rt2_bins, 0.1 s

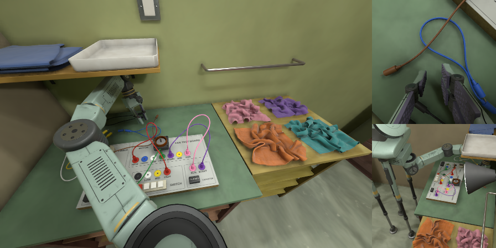R 810 131 46, -22 -22 -95, -68 73 -1, 27. Base. Camera 237 -15 512, 72 -13 -69, -18 -98 0

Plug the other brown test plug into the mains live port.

0 133 121 127 133 123 102 199 128 128 128
